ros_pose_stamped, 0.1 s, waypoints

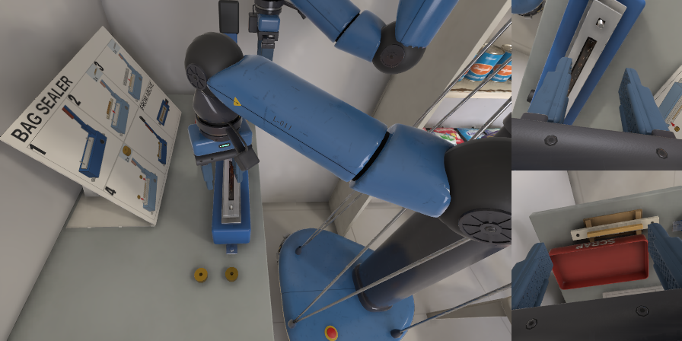R 339 -409 200, 1 0 -100, 0 100 0, 94. L 445 -47 141, 0 0 -100, 96 28 0, 48. Base. Camera 423 260 518, -8 -65 -76, -100 7 5
right_pose: {position: {x: 0.3393, y: -0.4090, z: 0.1998}, orientation: {x: 0.001, y: 1.000, z: -0.002, w: 0.003}}
right_gripper: {position: 0.0940}
left_pose: {position: {x: 0.4455, y: -0.0471, z: 0.1415}, orientation: {x: -0.601, y: -0.799, z: -0.001, w: 0.002}}
left_gripper: {position: 0.0477}
base: {forward: 0.0000, left: 0.0000, turn_left: 0.000}

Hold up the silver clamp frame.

right_pose: {position: {x: 0.3391, y: -0.4090, z: 0.2000}, orientation: {x: 0.001, y: 1.000, z: -0.001, w: 0.003}}
left_pose: {position: {x: 0.4317, y: -0.0852, z: 0.1052}, orientation: {x: -0.706, y: -0.708, z: 0.000, w: 0.000}}
base: {forward: -0.0001, left: -0.0002, turn_left: 0.000}
